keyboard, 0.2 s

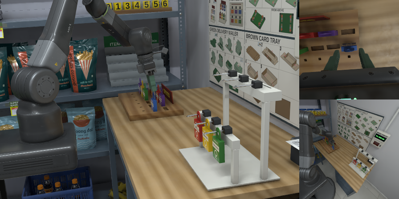R -7 374 1548, 17 98 4, 20 0 -98, 48. Base. Camera 504, -1 27 96, 100 6 0

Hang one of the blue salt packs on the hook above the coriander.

> f16
